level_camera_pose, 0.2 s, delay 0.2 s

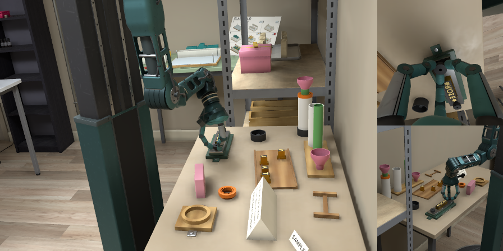R 39 598 1308, 0 100 0, -47 0 88, 20, tips 0 -18 151, 16 9 152, -16 9 152. Base. Camera 647, -4 36 93, 99 10 0
R510649577500600500453500588020t500500500i500500500m500500500 B500500500

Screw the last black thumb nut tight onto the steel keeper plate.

R509646578491598517454481587026t500497500i503502500m497502500
